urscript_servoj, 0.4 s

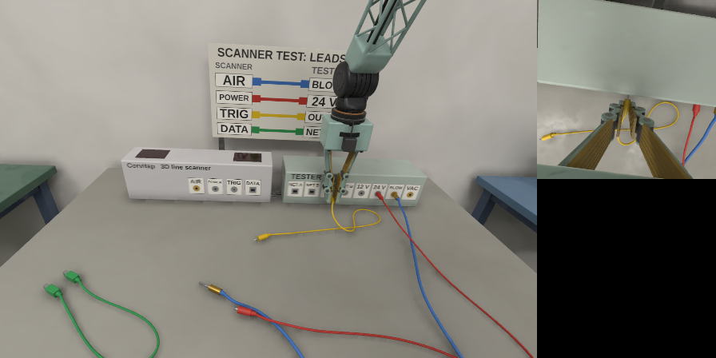R joints 80 46 103 -1 31 11, 170 -767 69, 0 0 -100, -100 0 0, 12. Torso joints 145. Camera 411 -67 507, -5 -87 -49, -100 3 5
servoj([1.3882, 0.8096, 1.7970, -0.0094, 0.5357, 0.1878])
rq_move(237)
set_torso([0.145])

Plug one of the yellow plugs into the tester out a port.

servoj([1.3884, 0.8183, 1.7773, -0.0093, 0.5469, 0.1867])
rq_move(255)
